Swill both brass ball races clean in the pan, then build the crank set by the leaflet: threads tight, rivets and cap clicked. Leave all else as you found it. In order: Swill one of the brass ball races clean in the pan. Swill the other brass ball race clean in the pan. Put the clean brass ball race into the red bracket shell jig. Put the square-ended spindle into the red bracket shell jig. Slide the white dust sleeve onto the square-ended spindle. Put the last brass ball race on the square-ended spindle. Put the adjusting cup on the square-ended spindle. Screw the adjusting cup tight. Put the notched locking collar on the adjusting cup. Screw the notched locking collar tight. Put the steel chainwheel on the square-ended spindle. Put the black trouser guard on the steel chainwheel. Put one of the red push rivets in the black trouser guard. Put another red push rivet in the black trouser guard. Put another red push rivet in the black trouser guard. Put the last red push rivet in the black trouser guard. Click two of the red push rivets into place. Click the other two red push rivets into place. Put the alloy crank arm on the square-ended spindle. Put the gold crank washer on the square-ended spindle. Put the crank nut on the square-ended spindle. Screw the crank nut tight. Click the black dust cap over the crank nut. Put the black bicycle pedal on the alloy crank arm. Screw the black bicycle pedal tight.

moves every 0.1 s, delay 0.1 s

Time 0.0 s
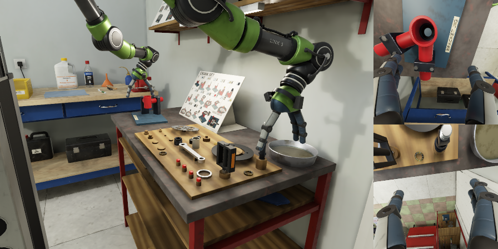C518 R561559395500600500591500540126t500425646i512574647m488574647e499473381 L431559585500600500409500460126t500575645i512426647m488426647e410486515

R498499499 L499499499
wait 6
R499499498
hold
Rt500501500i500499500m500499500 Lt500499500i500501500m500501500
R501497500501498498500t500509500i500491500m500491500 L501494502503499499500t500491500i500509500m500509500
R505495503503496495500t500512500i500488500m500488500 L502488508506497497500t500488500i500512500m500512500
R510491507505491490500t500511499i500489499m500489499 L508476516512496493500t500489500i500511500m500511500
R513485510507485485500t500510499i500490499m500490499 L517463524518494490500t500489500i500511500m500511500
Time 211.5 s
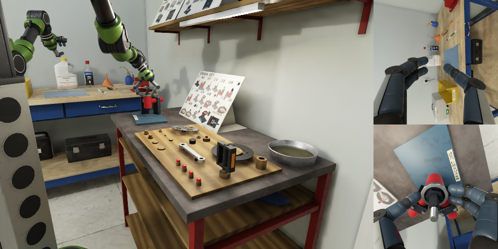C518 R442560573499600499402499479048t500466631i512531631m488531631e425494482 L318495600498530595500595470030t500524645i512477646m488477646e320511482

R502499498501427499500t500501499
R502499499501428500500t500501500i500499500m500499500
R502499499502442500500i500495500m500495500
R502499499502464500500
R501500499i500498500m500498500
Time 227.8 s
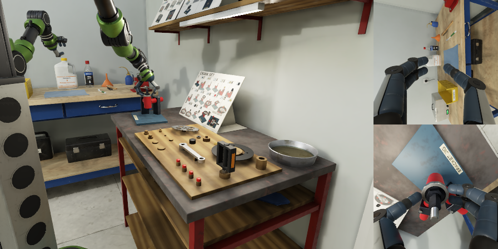C518 R442560574499600500401499514046t500467631i512529630m488530630e425485491 L318495601498530595500595470030t500524645i512477646m488477646e320511482

R501498496500428500500t500500499m500502501
R502499497501427500500
R502499498501427499500
R502499498502427499500
R502499499502436499500i500496500m500496500
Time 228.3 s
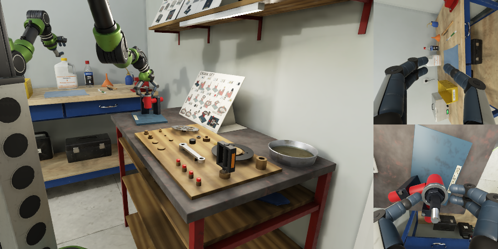C518 R442560573500600498436498423048t500466630i512532631m488532631e427499474 L318495600498530595500595470030t500524645i512477646m488477646e320511482

R502500499502458500500
R501500499501479500500i500495500
R501501499t500502499i500499499m500499499
R500501499500506500500t500506498i500497499m500497499
R500501499500528501500t500505500i500498500
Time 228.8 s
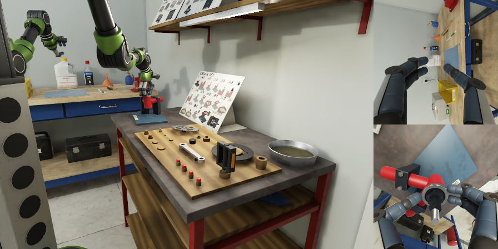C518 R443560573500600499467500405042t500468629i512527630m488528631e429501470 L318495600498530595500595470030t500524645i512477646m488477646e320511482

R499500498500550500500t500502499i500498499
R499500498500565500500t500506497i500495498m500494498
R500500499500572499500t500511495i500493497m500492497
R500499500501575499500
R501499500500575498500i500493499m500492498
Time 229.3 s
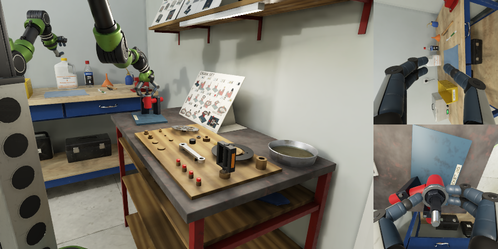C518 R442561573498600499409498460039t500470628i512525629m488527630e426495480 L318495600498530595500595470030t500524645i512477646m488477646e320511482

R501498500500573498500
R501498500499567499500
R502498500499548499500i500493498m500491497
R502498500499527499500
hold
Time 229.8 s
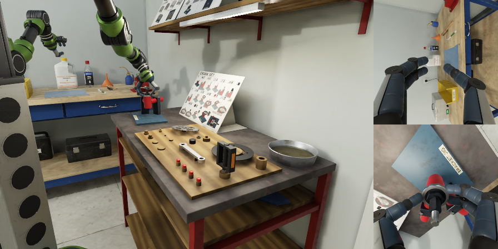C518 R442561573500600500408500538039t500470628i512525630m488526630e426478497 L318495600498530595500595470030t500524645i512477646m488477646e320511482

hold
hold
hold
R502498499t500505499i500496499m500496499
R502497499t500499500i500499500m500499500
Rt500499500i500501500m500501500
